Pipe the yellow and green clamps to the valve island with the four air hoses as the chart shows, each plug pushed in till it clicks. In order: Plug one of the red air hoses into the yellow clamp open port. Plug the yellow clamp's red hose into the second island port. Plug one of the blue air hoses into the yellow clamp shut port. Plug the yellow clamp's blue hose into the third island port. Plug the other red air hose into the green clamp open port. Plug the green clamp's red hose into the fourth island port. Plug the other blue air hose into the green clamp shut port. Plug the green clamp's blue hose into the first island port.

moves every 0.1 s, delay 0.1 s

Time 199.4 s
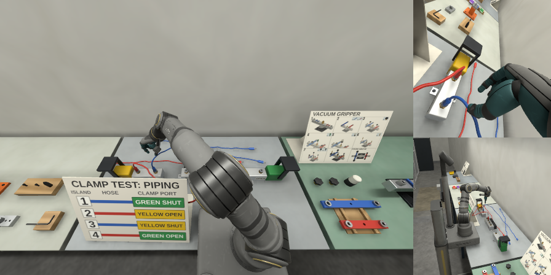C548 R442626343497599490404500528016t513519604i513559605m505536562e508557276

R560492541492492501500
R563498537495494499500
R565504533499497496500
R566508529502500494500
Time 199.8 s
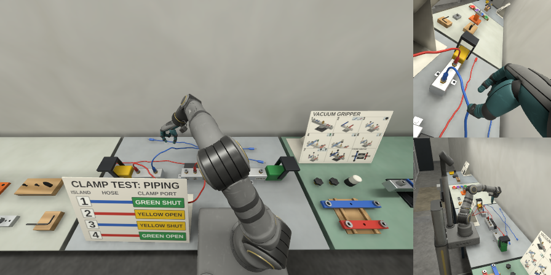C548 R462623355497598481402501519016t513519604i513559605m505536562e510560288

R566511526506504492500
R566514523509507490500
R565516520512510488500
R565518517514512488500
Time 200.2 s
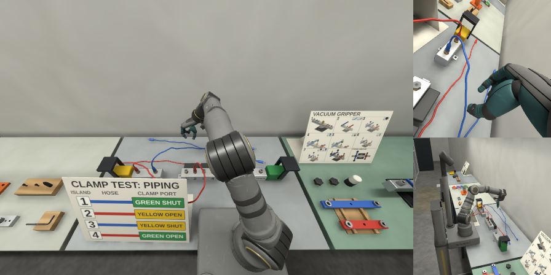C548 R484627364505599487403508524016t513519604i513559605m505536562e514560291

R562518514515514487500
R558518512515515487500
R553518510515515487500
R549518509515516488500
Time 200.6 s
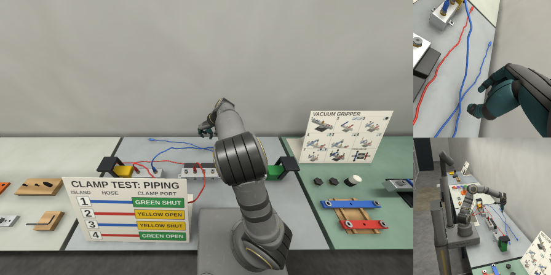C548 R504633369518598502410516541016t513519604i513559605m505536562e517556288

R547518508515517489500
R544517507515517489500
R543518506515518489500
R541518506515518489500
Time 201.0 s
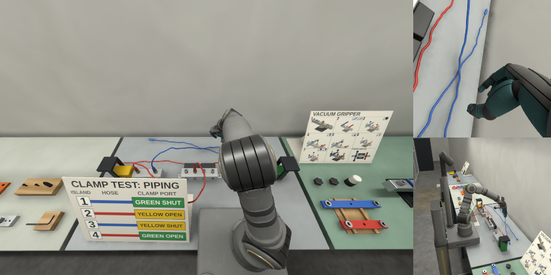C548 R520639372532594513422518560016t513519604i513559605m505536562e520554284

R540518506514519490500
R539518507513519490500
R538518506513520490500
R538519506513520490500
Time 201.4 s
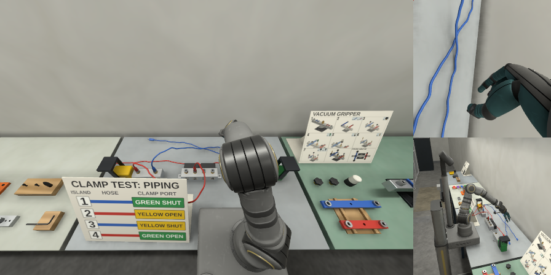C548 R533645374546587519439515578016t513519604i513559605m505536562e520554283

R537518506512520490500
R537518506511521491500
R536518507511521491500
R535520507511521491500
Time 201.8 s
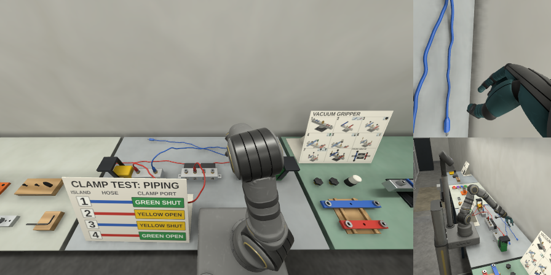C548 R548652376561577517463509593016t513519604i513559605m505536562e524555291

R536521508510521492500
R536522509508521492500e481527529
R534522509507520493500
R531522509505518494500
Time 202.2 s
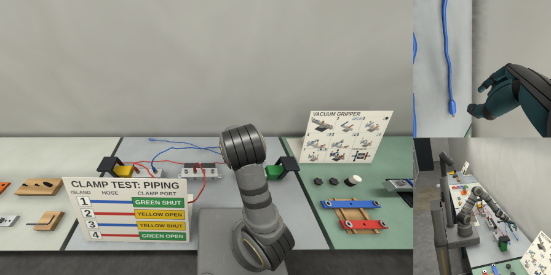C548 R559658378570571509484502599016t513519604i513559605m505536562e521561298

R524521507504514496500
R519519505502509498500
R511513502
hold
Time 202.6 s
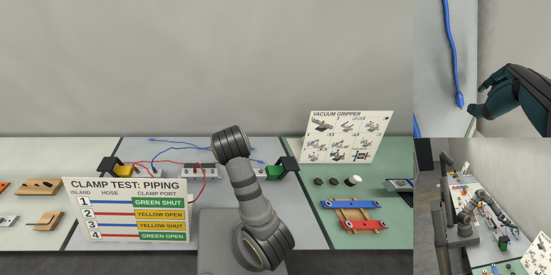C548 R567664380574567501500499600016t513519604i513559605m505536562e517570306

hold
hold
R501504500500502498500t500502500i500497500
R502508500500503496500t500504500i500496500
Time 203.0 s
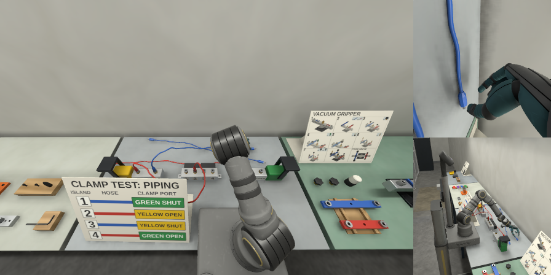C548 R567665380574567501500499600016t513519604i513559605m505536562e517571307

R502512500500505495500t500501500i500498500
R502513499500505496500t500505499i501495499m500500499
R504513499500503497500t499500500i500499500m500500501
R505513499t500503500i500496499m500500499
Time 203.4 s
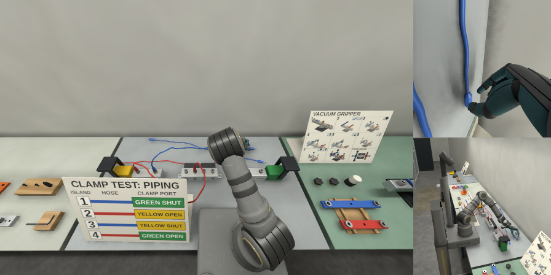C548 R568669380577563497506498600010t513523604i513555605m505536562e515575310

R505510500t500500501i500501501m500500501
R504508500t500502500i500498500
Rt500500501i500502500
hold
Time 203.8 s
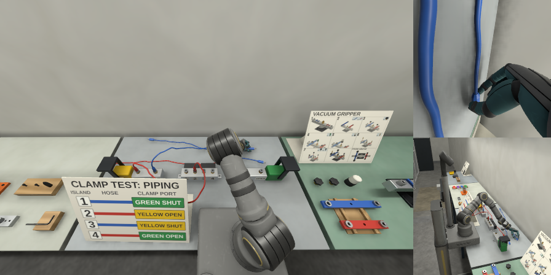C548 R569672380578562496506498600008t513524604i513554605m505536562e515578311

Rt500499500
hold
R501500500
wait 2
R502500500
Rt500505500i500496500
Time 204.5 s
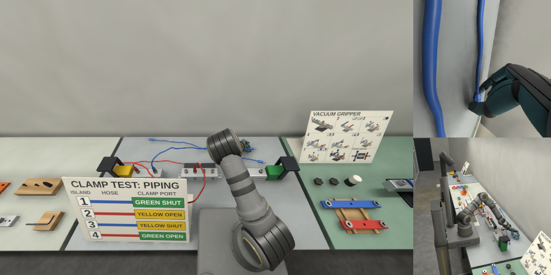C548 R569673380578563496506498600010t513523604i513555605m505536563e515579312

hold
Rt500505500i500496500
Rt500505500i500496500
Rt500501500i499500500
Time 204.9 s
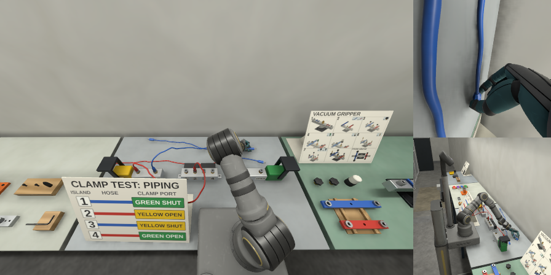C548 R570673380578562496506498600005t513527605i513552605m505536563e515579312

Rt501510497i501491497m500500499
Rt502519492i503481492m500500497
Rt503525488i505475488
Rm500500497
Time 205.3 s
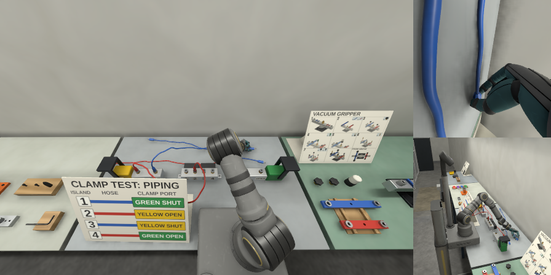C548 R570673380578563496506498600001t513530604i513551605m505536562e515579312

Rt503524489i505475488m500500497
hold
Rm500500497
hold
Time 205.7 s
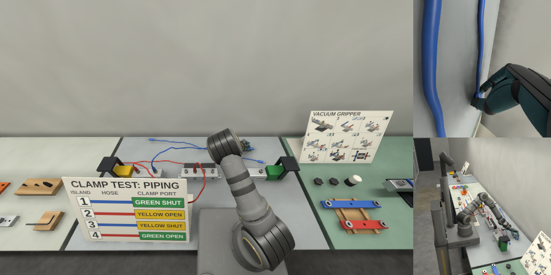C548 R570673380578563496506498600001t513530604i513550605m506537557e515579312

hold
R500490499500499502500m500500498
R499478496500496504500
R498463492500492506500
R498453487499488508500m500501498
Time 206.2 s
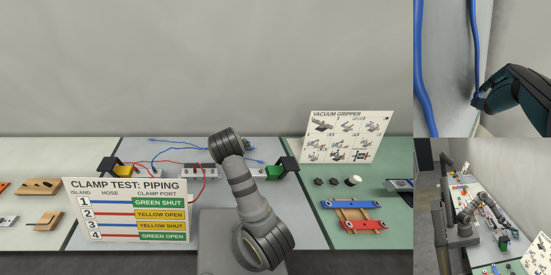C549 R570666378577564499503498600001t513530604i513550605m506537555e517574308

R498446481499484509500
R499442476498481510500
R499442473498479510500
R500444472497478510500
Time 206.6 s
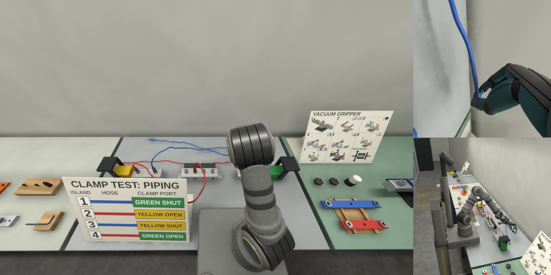C548 R568651374569572511485499599001t513530604i513550605m506538553e525559297

R500447471497478509500
R501451471496478509500
R500453471496478509500
R499453473495477508500e517497439
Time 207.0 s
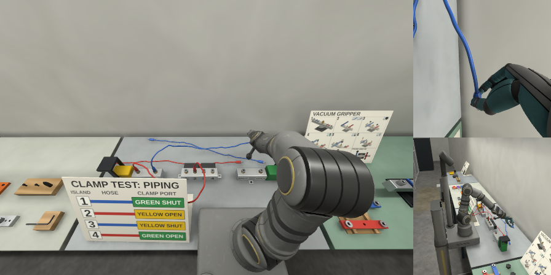C548 R567634365556579524461499592001t513530604i513550605m506538553e541547273

R499454473495477508500e506501449
R499455474494477507500e498503459
R498457474493477508500
R498459475492477508500
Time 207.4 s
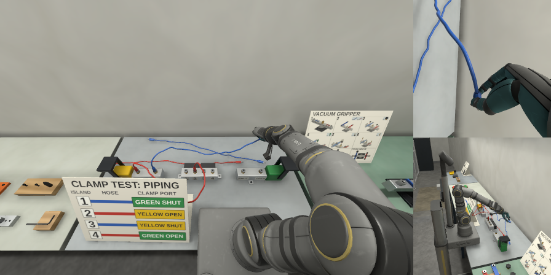C548 R566620356541585533439500579001t513530604i513550605m506538553e545547254

R496460475492478508500
R495462476491478507500
R494464476490478507500
R493465478489478507500
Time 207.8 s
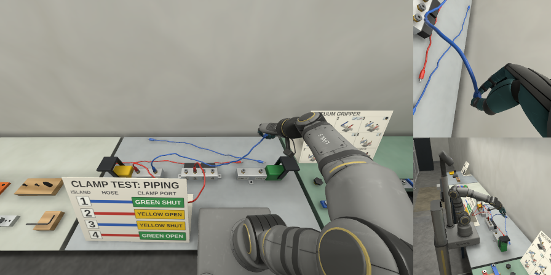C548 R564607347526591533421500561001t513530604i513550605m506538553e545548247

R490467479488479507500
R488469480487480506500
R485472481485480506500
R482474482484481505500
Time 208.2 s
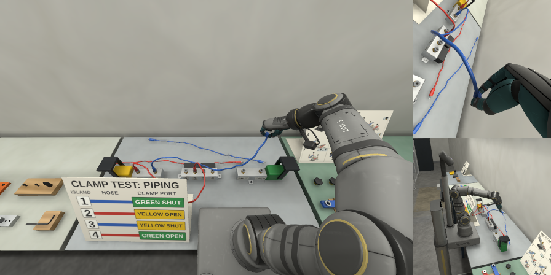C548 R560597340512596525409501541001t513530604i513550605m506538553e546548249

R478478484483481505500
R474482486482483504500
R470487488481484504500
R466492490479486504500
